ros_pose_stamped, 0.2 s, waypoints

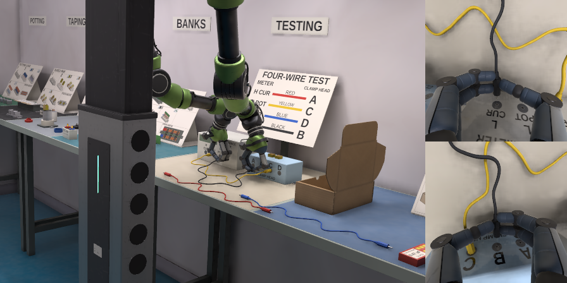R 495 0 30, 1 14 -99, -2 99 14, 5, tips 0 -12 126, 12 9 130, -12 12 129. L 497 184 31, -1 -14 -99, 9 99 -14, 5, tips 0 13 126, 12 -9 130, -12 -10 130. Base. Camera -957 -1302 528, 68 71 -19, 73 -68 5
right_pose: {position: {x: 0.4950, y: -0.0001, z: 0.0297}, orientation: {x: -0.012, y: 0.997, z: 0.070, w: 0.007}}
right_gripper: {position: 0.0049}
right_thumb: {thumb_x: 0.0000, thumb_y: -0.0115, thumb_z: 0.1257}
right_index: {index_x: 0.0115, index_y: 0.0094, index_z: 0.1296}
right_middle: {middle_x: -0.0115, middle_y: 0.0115, middle_z: 0.1293}
left_pose: {position: {x: 0.4967, y: 0.1837, z: 0.0308}, orientation: {x: 0.047, y: 0.996, z: -0.070, w: 0.000}}
left_gripper: {position: 0.0052}
left_thumb: {thumb_x: 0.0000, thumb_y: 0.0129, thumb_z: 0.1263}
left_index: {index_x: 0.0115, index_y: -0.0093, index_z: 0.1298}
left_middle: {middle_x: -0.0115, middle_y: -0.0096, middle_z: 0.1296}
base: {forward: 0.0000, left: 0.0000, turn_left: 0.000}

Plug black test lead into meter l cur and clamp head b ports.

right_pose: {position: {x: 0.5014, y: -0.0021, z: 0.0309}, orientation: {x: -0.011, y: 0.997, z: 0.070, w: 0.007}}
right_gripper: {position: 0.0000}
right_thumb: {thumb_x: 0.0000, thumb_y: -0.0042, thumb_z: 0.1220}
right_index: {index_x: 0.0115, index_y: 0.0021, index_z: 0.1253}
right_middle: {middle_x: -0.0115, middle_y: 0.0043, middle_z: 0.1253}
left_pose: {position: {x: 0.5026, y: 0.1846, z: 0.0319}, orientation: {x: 0.051, y: 0.996, z: -0.071, w: -0.005}}
left_gripper: {position: 0.0000}
left_thumb: {thumb_x: 0.0000, thumb_y: 0.0038, thumb_z: 0.1209}
left_index: {index_x: 0.0115, index_y: -0.0011, index_z: 0.1253}
left_middle: {middle_x: -0.0115, middle_y: -0.0017, middle_z: 0.1252}
